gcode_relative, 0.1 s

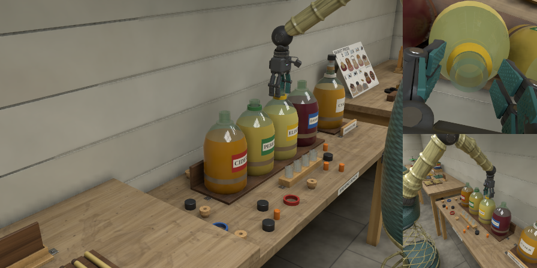R 723 -432 305, 0 0 -100, 12 99 0, 69. Base. Camera 6 1119 770, 55 -75 -36, -81 -58 -3

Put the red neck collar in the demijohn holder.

G91 G1 X-2.1 Y3.8 Z15.2
